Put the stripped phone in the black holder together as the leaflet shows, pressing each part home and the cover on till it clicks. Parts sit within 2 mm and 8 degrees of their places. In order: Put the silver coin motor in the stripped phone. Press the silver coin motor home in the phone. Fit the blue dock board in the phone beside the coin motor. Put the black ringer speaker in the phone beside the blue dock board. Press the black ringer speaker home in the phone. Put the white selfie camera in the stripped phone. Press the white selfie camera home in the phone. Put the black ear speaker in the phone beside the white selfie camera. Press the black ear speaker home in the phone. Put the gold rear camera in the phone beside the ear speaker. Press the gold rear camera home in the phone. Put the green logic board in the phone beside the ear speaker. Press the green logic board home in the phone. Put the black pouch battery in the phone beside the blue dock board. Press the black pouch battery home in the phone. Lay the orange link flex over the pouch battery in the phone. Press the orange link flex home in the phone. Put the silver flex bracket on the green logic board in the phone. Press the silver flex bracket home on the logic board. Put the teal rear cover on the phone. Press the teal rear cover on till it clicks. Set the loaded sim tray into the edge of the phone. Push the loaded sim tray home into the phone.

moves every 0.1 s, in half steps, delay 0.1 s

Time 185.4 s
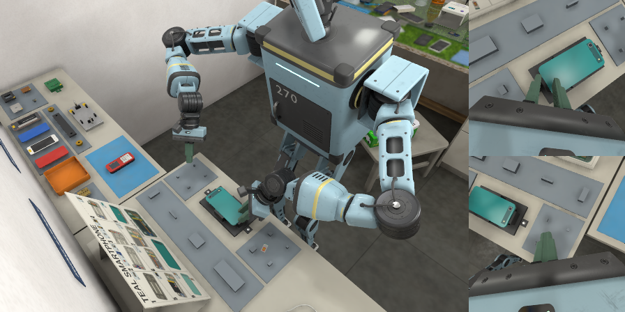C548 R452724445493586450401501515000e437663547 L497733391446584497494500600023e589667352

L523502472500464504500
L523502472499464504500
L525502473499464502500e513510501
L525500473499464502500e508508501
L525500473499464504500e507510503
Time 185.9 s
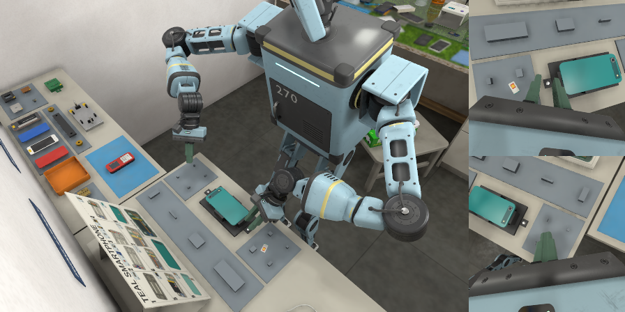C548 R452724445493586450401501515000e437663547 L504733384448583478461500592023e594671353

L525502473499464504500
L523502472497464501500
L525502473497464501500
L525500473497466503500
L525504473499466502500
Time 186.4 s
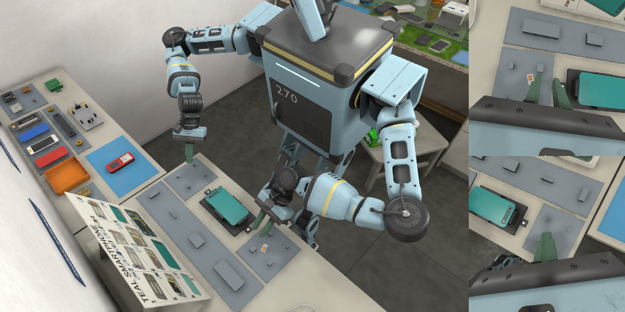C548 R452724445493586450401501515000e437663547 L511733376457581460432500573023e596675354

L522508476497464501500
L516520485497464501500e480518507
L509528493497468501500
L503526497497478501500
L500522500
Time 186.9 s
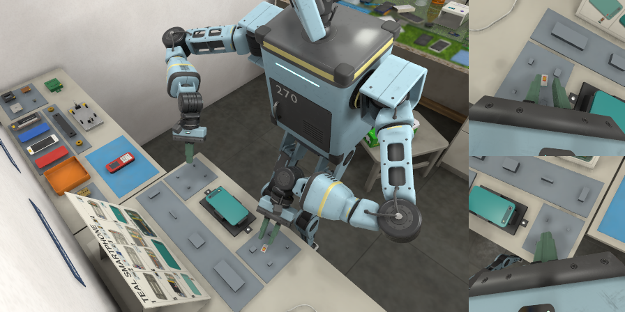C548 R452725445493586450401501515000e437663547 L516737372471579446413501549023e592680356

L501512498500498500500
hold
hold
hold
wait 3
L500514500
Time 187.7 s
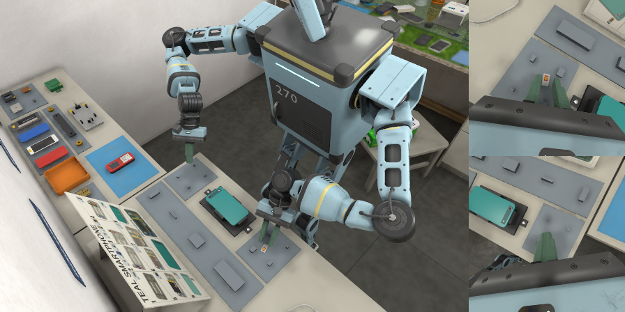C548 R452725445493586450401501515000e437663547 L516739372471579446412500547023e591681356

L498528499
L498526499
L500516500
hold
L500504500
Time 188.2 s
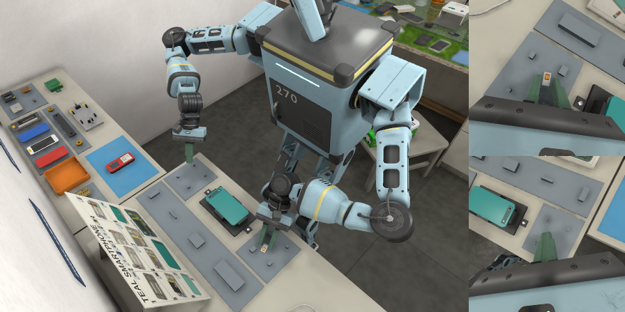C548 R452724445493586450401501515000e437663547 L516744371471579445412500547023e591683357

hold
hold
L500504500501500498487
hold
hold
hold
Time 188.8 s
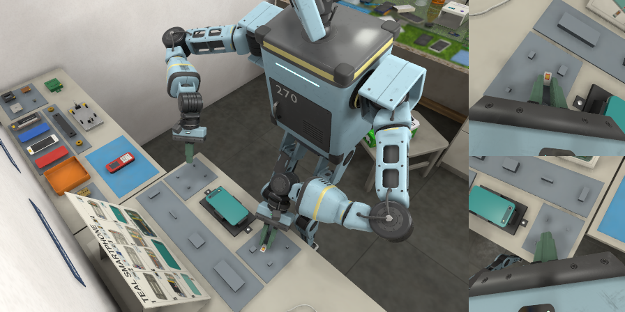C548 R452725445493586450401501515000e437663547 L515744372472579445412501547014e591683357

L503496499
L503484499500500500495
L498460506500502500500
L492438521500506500500e488472491
L481442544500510500500e469478497
L470470572500512500500e444504513
